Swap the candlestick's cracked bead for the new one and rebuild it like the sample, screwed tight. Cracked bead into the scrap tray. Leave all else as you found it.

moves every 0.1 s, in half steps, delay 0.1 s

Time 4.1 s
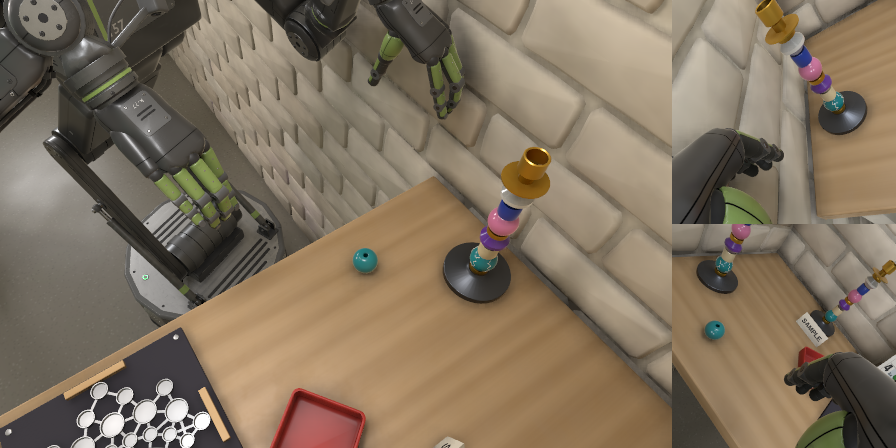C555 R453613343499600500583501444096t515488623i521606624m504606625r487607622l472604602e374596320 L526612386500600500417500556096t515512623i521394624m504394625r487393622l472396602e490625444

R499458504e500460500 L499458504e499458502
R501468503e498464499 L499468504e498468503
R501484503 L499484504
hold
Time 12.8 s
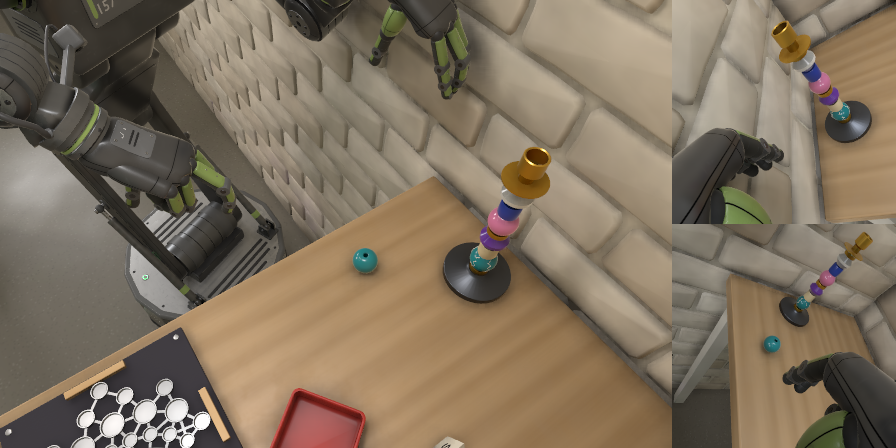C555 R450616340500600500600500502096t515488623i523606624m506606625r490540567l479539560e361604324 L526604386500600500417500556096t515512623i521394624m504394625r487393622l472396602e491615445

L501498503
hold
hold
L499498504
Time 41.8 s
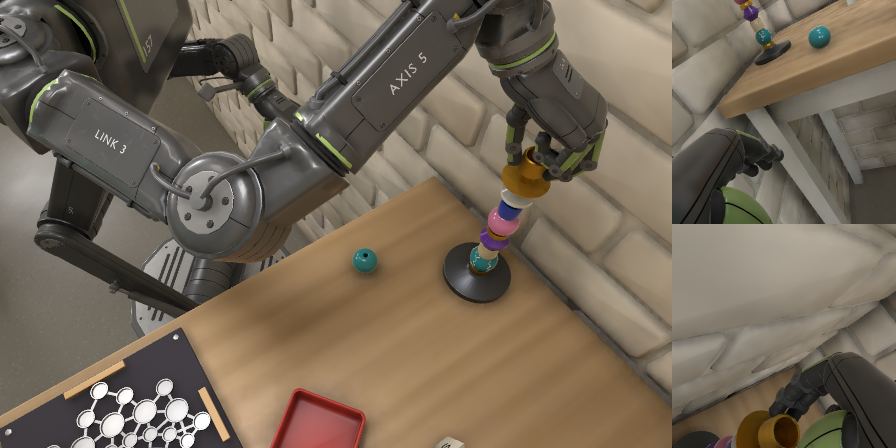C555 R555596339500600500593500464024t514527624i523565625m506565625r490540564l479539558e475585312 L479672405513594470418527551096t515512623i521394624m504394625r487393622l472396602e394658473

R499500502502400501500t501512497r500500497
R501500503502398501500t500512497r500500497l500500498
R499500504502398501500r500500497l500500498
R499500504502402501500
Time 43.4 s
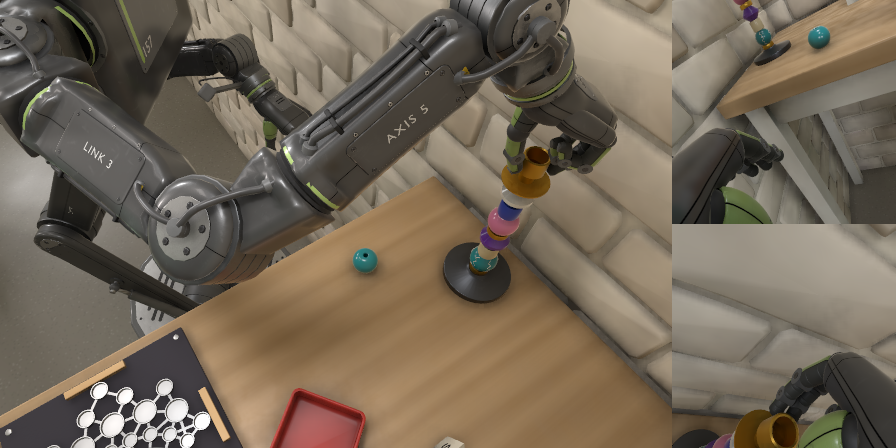C555 R554596338500600500600500505027t515525625i523567626m507566625r491540566l478539560e472586308 L479672405513594470418527550096t515512623i521394624m504394625r487393622l472396602e394658473

R499498504500568500500t502509498i500498499m499498499r500500497l501500498
R499500502500528500500t502513497i499497499m499496498
R499500502t502512497r500500497l501501497
Rt502512497i499496499m500495498r499500497
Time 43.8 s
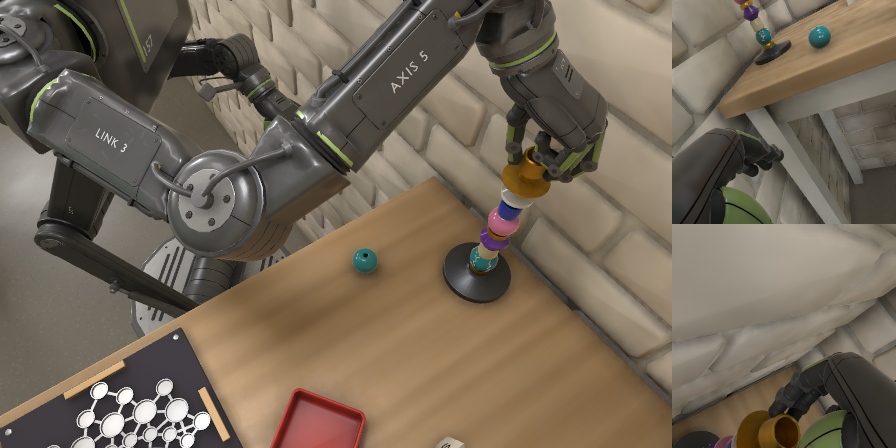C555 R555596339500600500591500458024t514526624i524565625m506566625r491540564l479539559e475585313 L479672405513594470418527550096t515512623i521394624m504394625r487393622l472396602e394658473

Rl501500497
Rr500500497l500500498
R499500502499496502500m500495499l500500498
R499500502499466502500r500501497l500500498e486500481
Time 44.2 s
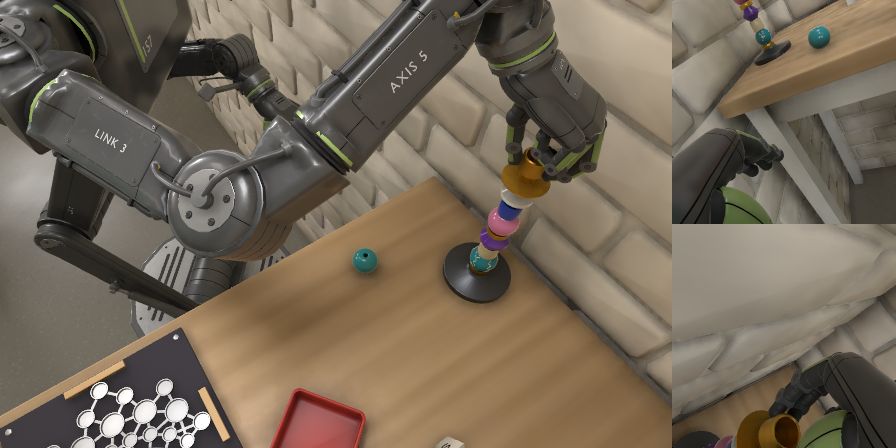C555 R555596339501600500591499458023t514527624i523564625m506565624r490540560l479540555e475585313 L479672405513594470418527550096t515512623i521394624m504394625r487393622l472396602e394658473

R499500502502426501500
R499500502502404501500t501512497r500501498l500501498
R499500502502400501500
R499500502502400501500
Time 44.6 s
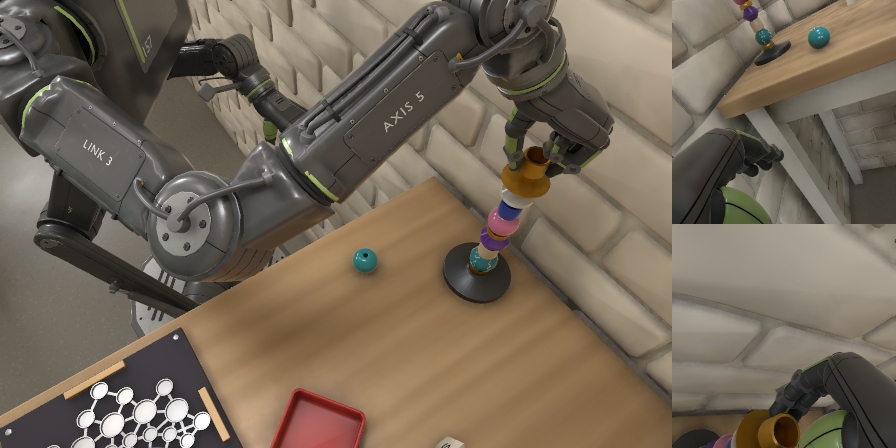C555 R554596339500600499599500511023t516527624i523565625m506565625r490541558l479540552e472586308 L479672405513594470418527551096t515512623i521394624m504394625r487393622l472396602e394658473

R501500503502400501500t499511497i500495499r499501499l500501499
R501500503502402501500
R499500502502408501500
R499498502502430501500t499506499i499498500m500498500
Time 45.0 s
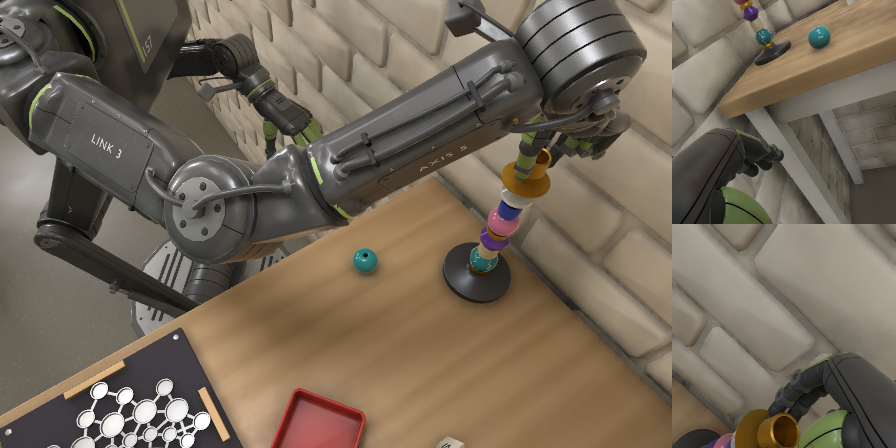C555 R555596338500600499567500574023t516527624i524565625m506564625r490542557l478541551e475584312 L479672405513594470418527550096t515512623i521394624m504394625r487393622l472396602e394658473

R498496503502466501500t500499500i499500500m500499500r501500500
R498494503500508500500t500498500i500502500m500502500
R499496502498548499500t500496500i500504500m500504500
R497496501498574499500t499494500i500508500m500509500r500499502l500499502
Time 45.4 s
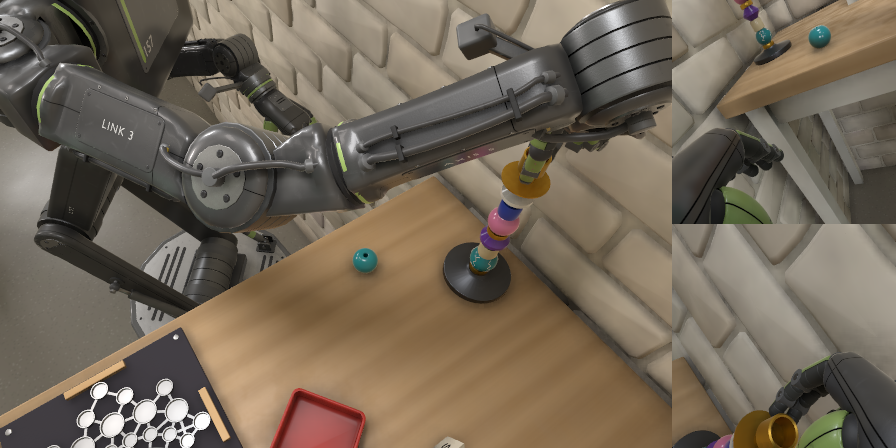C555 R555596339500600500557500582027t516524624i524566625m506565625r491542557l478542551e478580318 L479672405513594470418527550096t515512623i521394624m504394625r487393622l472396602e394658473

R496496502500588500500l501498503e465524455
R497496505500596500500t499506500i500495500m500495500r499499509l501498508
R498496506498600499500t499507500m500494500
R499496504499600497500i500495500
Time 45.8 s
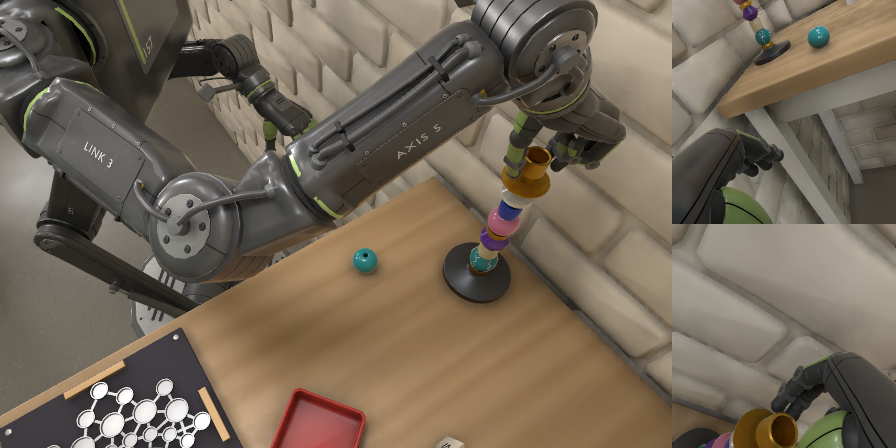C555 R555596338500600499596501529031t515523625i524569626m506569625r490540563l479539557e472586309 L479672405513594470418527551096t515512623i521394624m504394625r487393622l472396602e394658473

R499498504501600498500t500501500i500498500m500498500
R498498503500594500500t501505499i500498499m500498499
R499498504498558499500t502510498i500496499m500497499r500500497l500500497
R501500503500514500500t501512497i499495498m500496498e502492504
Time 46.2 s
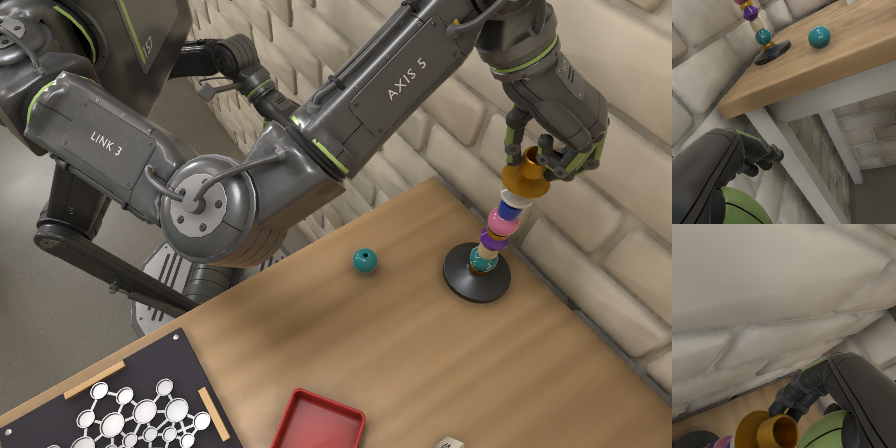C555 R555596339500600500592500461025t514525624i524565625m506565625r490541566l479539560e474584311 L479672405513594470418527550096t515512623i521394624m504394625r487393622l472396602e394658473

R497502501501462503500t502512497i499496499r500500497l501500497
R497502501501422503500i499496499m500495498r500500497l501501497
R499500502502404501500m500496499
R499500502502398501500r500500497l500500498
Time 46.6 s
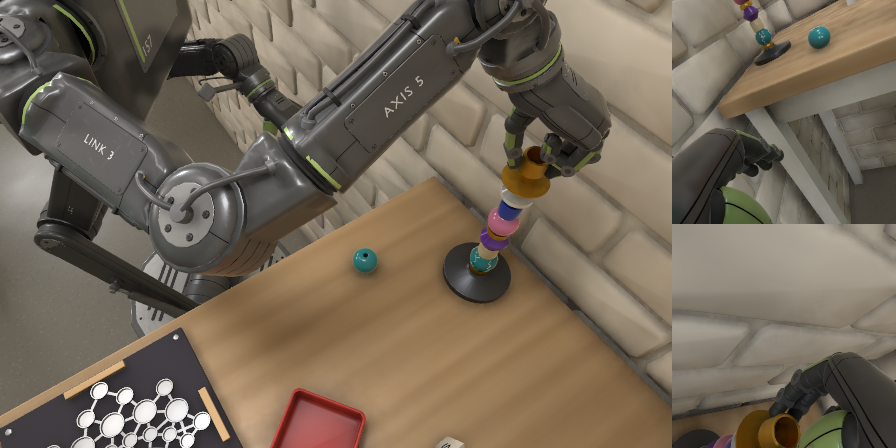C555 R554596339500600500600500495023t516527624i523565625m506565624r490541561l479540555e472584309 L479672405513594470418527551096t515512623i521394624m504394625r487393622l472396602e394658473

R499500502502398501500t499511497r500501497l500500498
R501500503502400501500
R501500503502404501500i500495499r500501497l500501498
R499500502503410499500t498510498
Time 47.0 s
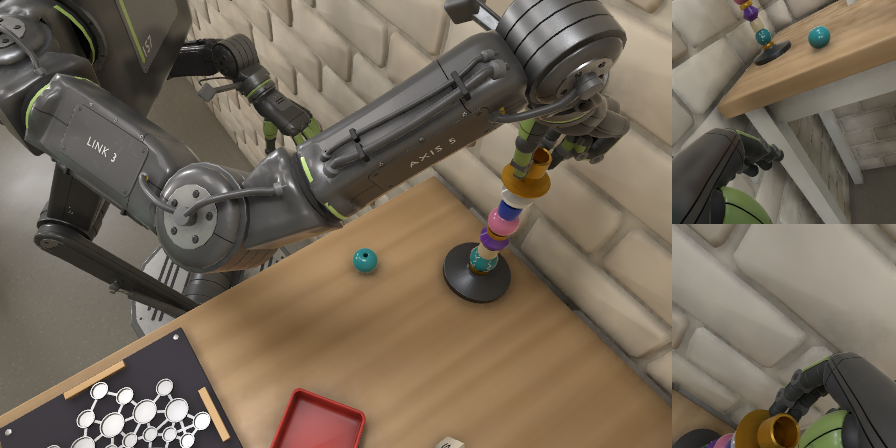C555 R555596339500600499577501564023t516527624i523565625m506564624r490541558l479540553e473585310 L479672405513594470418527550096t515512623i521394624m504394625r487393622l472396602e394658473

R498498503503436499500t499504499i500498499m500498499r500500499
R498496503t500499500i499500500m500501500r500500502l500499501
R499496502500516500500t500498500i499503500m500503500
R499494502498554499500t500496500i500505500m500505500r500500501
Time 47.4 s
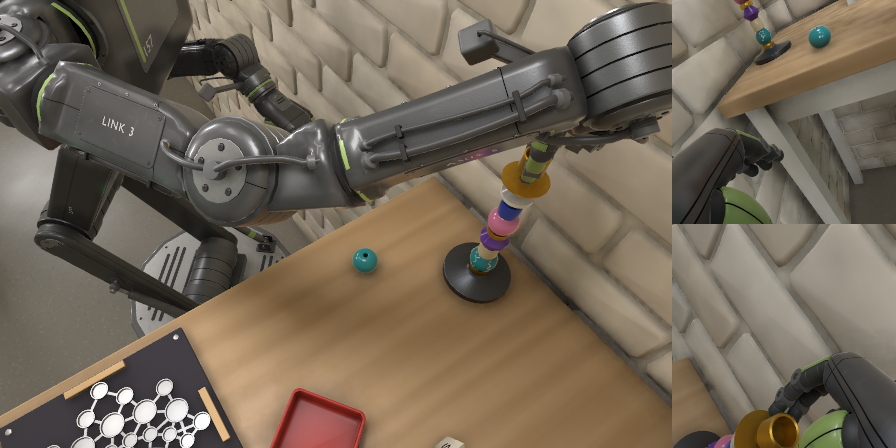C555 R555596339500600500551500586026t516525624i524565625m506565624r490541558l478540553e479579319 L479672405513594470418527550096t515512623i521394624m504394625r487393622l472396602e394658473

R497496501498578499500t499495500i500508500m500507500r500500502l501500502e465530445
R496496502500590500500t499495500m500506501l500500503
R497496505500596500500t499506500i500497500m500497501r500499507l501499506
R498496506498600499500t499506500i500490500m500491500
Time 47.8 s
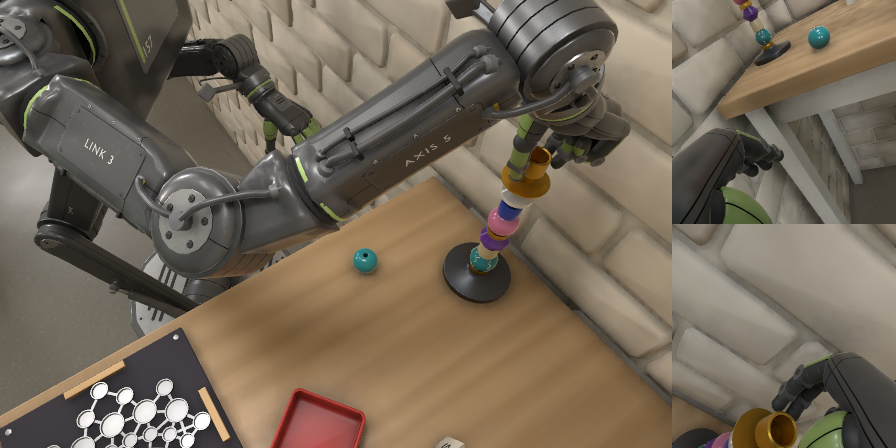C555 R555596338500600500586500551037t516520624i523573625m506572625r490541560l478540555e472585309 L479672405513594470418527551096t515512623i521394624m504394625r487393622l472396602e394658473

R498498506498600499500t500506500m500495500
R499498504501600498500t501500500i500496500m500495500
R499498502501588498500t501503500i500501500m500499500
R499500502498550499500t501508498i500499499m500498499r500500499l500501499
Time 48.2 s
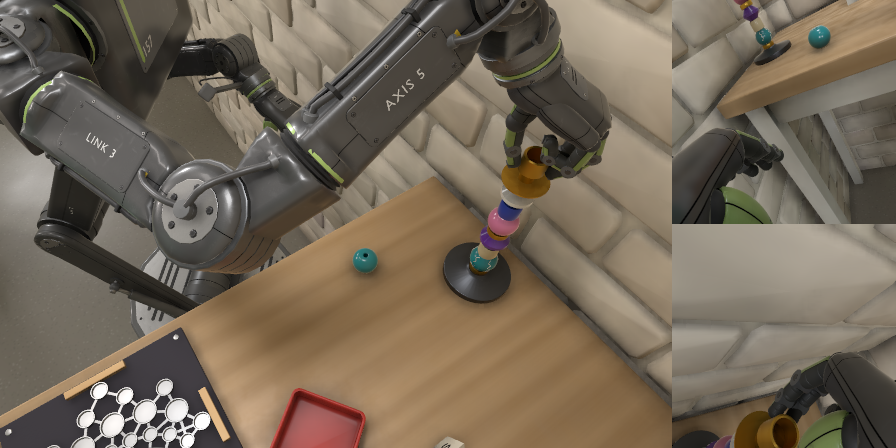C555 R555596339500600500598500479026t514524625i524565625m506565625r490540566l479539559e473584310 L479672405513594470418527550096t515512623i521394624m504394625r487393622l472396602e394658473

R498502503499516502500t501513497i499496499m500496498r500500497l500500497
Rl501500497
R499500502500500500500i499496499m500494498r500500497l501500497
Rt502510498m500495498r500500497l501501497e496492495
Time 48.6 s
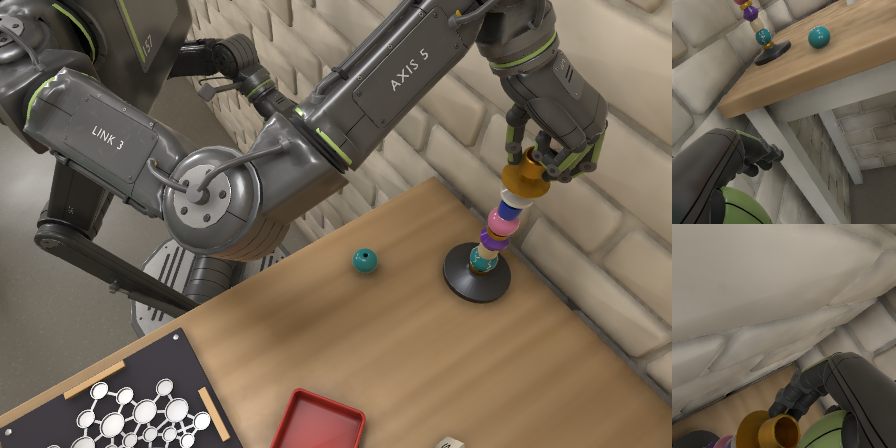C555 R555596339500600500591500458024t514526624i523564625m506565625r490540563l479539557e475583312 L479672405513594470418527551096t515512623i521394624m504394625r487393622l472396602e394658473

Rt502511498 Le500500500
Rr500500497l500500498
R499498502l500500498
R499498502500488500500r500501497
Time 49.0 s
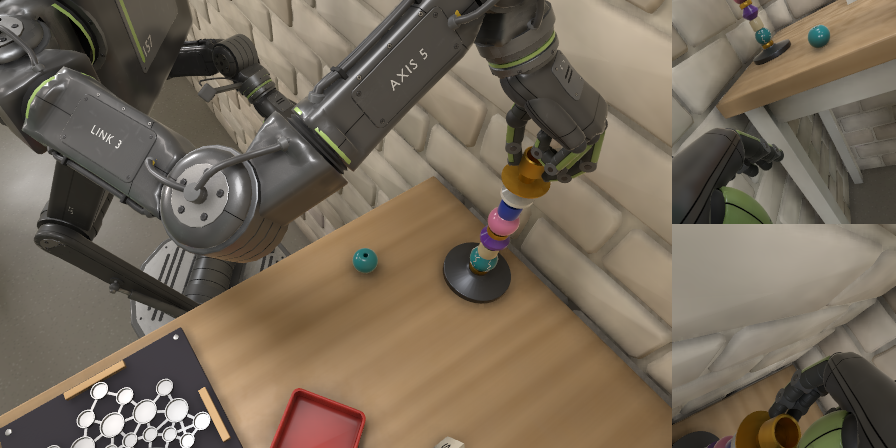C555 R555597339501600500591499458023t515526624i523564625m507564624r490540560l479540554e475583312 L479672405513594470418527551096t515512623i521394624m504394625r487393622l472396602e394658473

R499500502502450501500t501510498l500501498
R499500502502416501500
R499500502500402500500t501512497r499501499l500501499
R498500503500400500500i500496499l500501499
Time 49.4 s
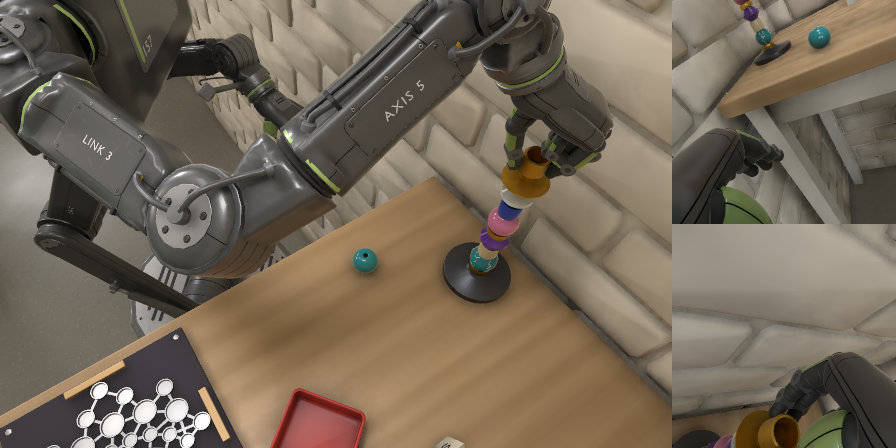C555 R555596339500600500600500499023t515526624i523564625m506564624r490541557l479541552e472584309 L479672405513594470418527550096t515512623i521394624m504394625r487393622l472396602e394658473

R499500502502400501500r500501499
R499500502502400501500t500511498r500501499
R499500502502404501500
R499500502502414501500t499509498i499496499m500496499
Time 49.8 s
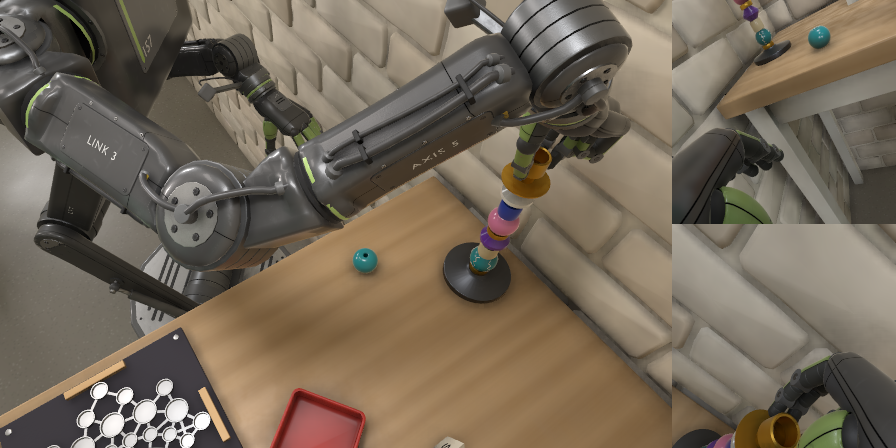C555 R555596338500600500574500567023t516526624i524565625m507564624r490542556l478541551e474584311 L479672405513594470418527550096t515512623i521394624m504394625r487393622l472396602e394658473

R498498503501444498500t499503499i500498500m500499500
R498494503500482500500t500499500i500501500m500501500
R499494502500526500500t500497500i500503500m500503500
R499496502498562499500t500496500i500505500m500505500e469530450
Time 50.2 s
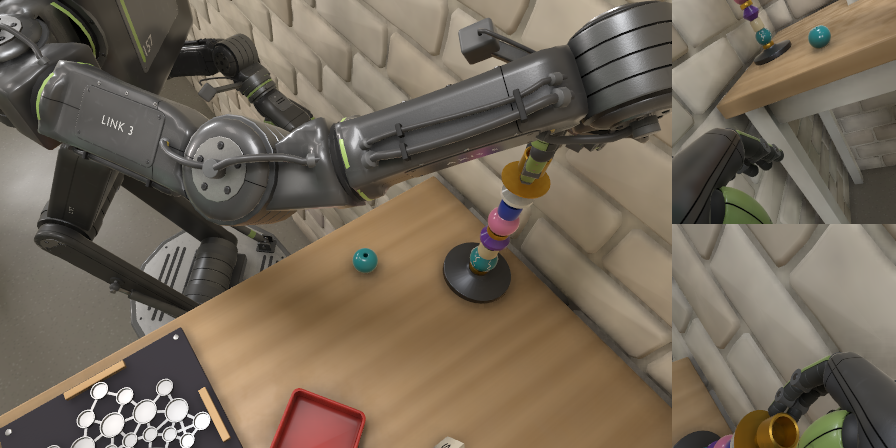C555 R555596339500600500552500585026t517524625i524566625m507565625r490542556l478541551e479579319 L479672405513594470418527550096t515512623i521394624m504394625r487393622l472396602e394658473

R497496501498580499500t499495499i500507500m500508500r500499502l500500503
R496496502498590499500t499497500r500498506l500499503
R497496505498598499500t499506500i500496500m500496500r500498510l501498508
R498496506501600498500t499511500i500491500m500490500
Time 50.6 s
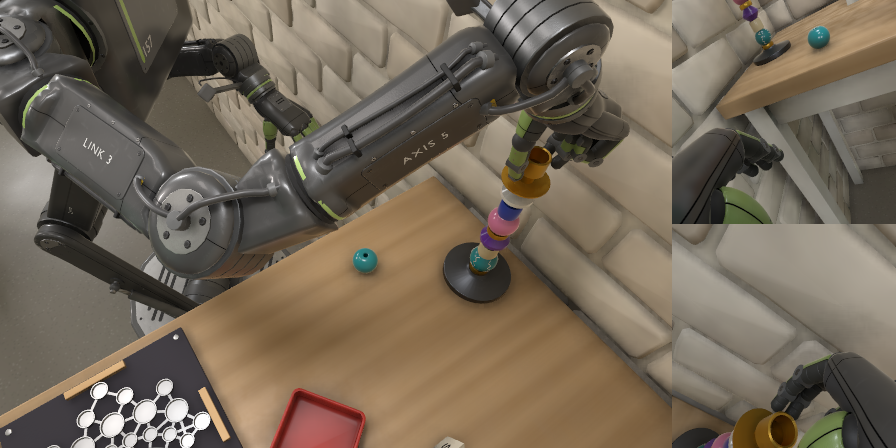C555 R555596338500600499592500539038t516520624i524572625m507573625r490541560l478541554e472584309 L479672405513594470418527551096t515512623i521394624m504394625r487393622l472396602e394658473

R499498504501600498500t500504499i500499500m500499500r500500504e504488505
R501498503498600499500t501507498i499499499m499500499r500501499l500500499
R501498503498582499500t502511497i499498499m499499499r500500497
R499500504500542500500r500500497l501500497
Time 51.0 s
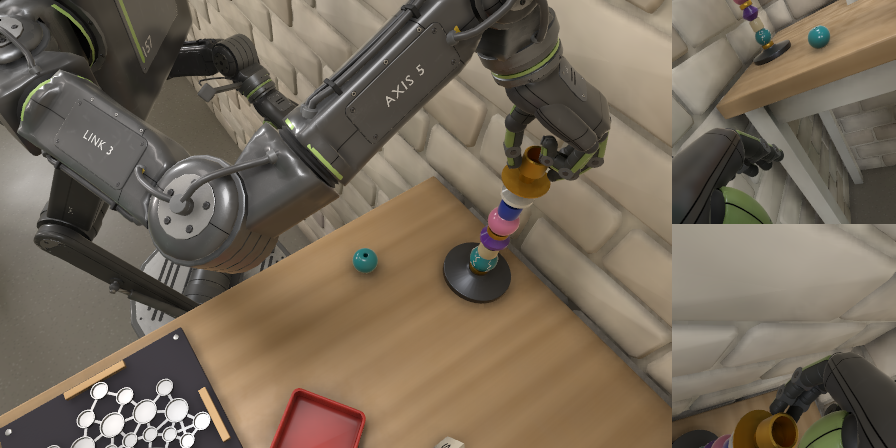C555 R555596338500600500595500468026t514526624i524567625m506568624r490540565l479539558e473583310 L479672405513594470418527551096t515512623i521394624m504394625r487393622l472396602e394658473

R499500504500494500500i500496499r500500497
R499502502501444503500i499495499m500498499r500500497l501501498
R499502502501412503500r500500497l500500498
R499500502502400501500r500500497l500500498
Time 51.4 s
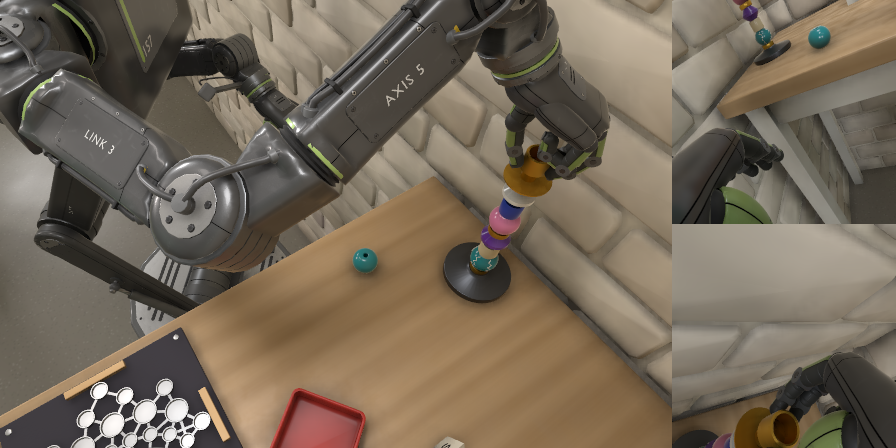C555 R555596339500600499599500484023t514528623i523567625m506565624r490540561l479540555e473583310 L479672405513594470418527551096t515512623i521394624m504394625r487393622l472396602e394658473

R499500504502398501500t501509498r500500497l500500498
R501500506502398501500m500499500l500501498
R501500506502402501500i500495499r500501498l500501498
R499500504502406501500
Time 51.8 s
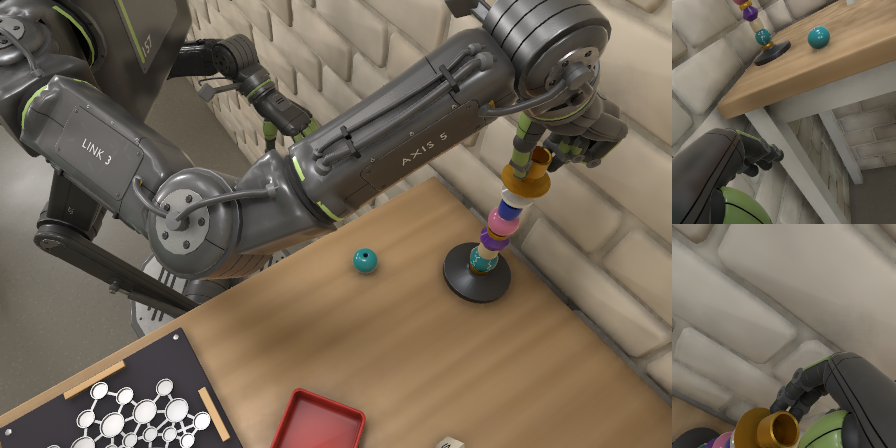C555 R555596338500600499583501556023t515528624i523567625m506565624r490540558l479540552e472585309 L479672405513594470418527550096t515512623i521394624m504394625r487393622l472396602e394658473

R498500506502418501500t500507499i500497500
R498496506502452501500t500502500i500499500l500500501
R498494506500492500500t500499500i499502500m500501500r500499501
R498494503500534500500t500497500i499504500m500504500e479514467
